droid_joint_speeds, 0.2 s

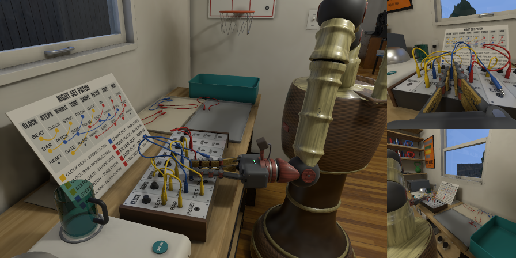R joints -55 49 45 67 -118 81 -19, 635 436 932, 99 -11 0, -11 -99 3, 8. Torso joints 288. Base. Camera 687 1012 1318, -7 -90 -42, -100 8 0

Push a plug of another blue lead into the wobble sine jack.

[0.00, 0.09, -0.01, -0.07, 0.00, 0.00, 0.01, 1.00, 0.000, 0.000, 0.000, 0.00]
